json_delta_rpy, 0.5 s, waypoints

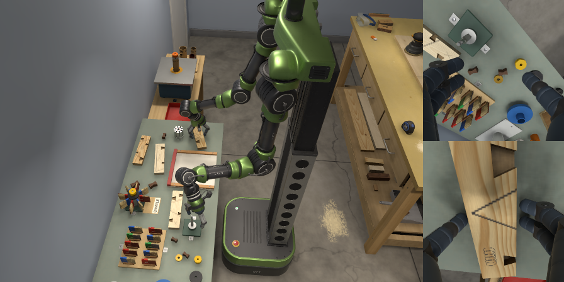R 426 -273 18, 2 1 -100, 96 28 2, 63, tips 0 -40 145, 12 40 147, -12 40 147. L 364 419 203, 0 0 -100, -63 78 0, 71, tips 0 45 146, 12 -44 147, -12 -44 147. Base. Camera 252 1235 1575, 4 -68 -73, -100 -7 1

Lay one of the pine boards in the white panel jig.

{"right": {"position": {"x": -0.4, "y": 0.0, "z": -0.1}, "rotation": {"roll": 0.0, "pitch": -0.1, "yaw": 0.0}, "grip": 0.27, "thumb": {"thumb_x": 0.0, "thumb_y": 23.7, "thumb_z": -4.4}, "index": {"index_x": 0.0, "index_y": -22.9, "index_z": -3.6}, "middle": {"middle_x": 0.0, "middle_y": -22.6, "middle_z": -3.7}}, "left": {"position": {"x": -0.7, "y": 0.1, "z": 0.1}, "rotation": {"roll": 0.0, "pitch": -0.1, "yaw": 0.0}, "thumb": {"thumb_x": 0.0, "thumb_y": 0.2, "thumb_z": -0.8}, "index": {"index_x": 0.0, "index_y": -0.4, "index_z": 0.0}, "middle": {"middle_x": 0.0, "middle_y": -0.4, "middle_z": 0.0}}, "base": {"forward": 0.0, "left": 0.1, "turn_left": 0.0}}
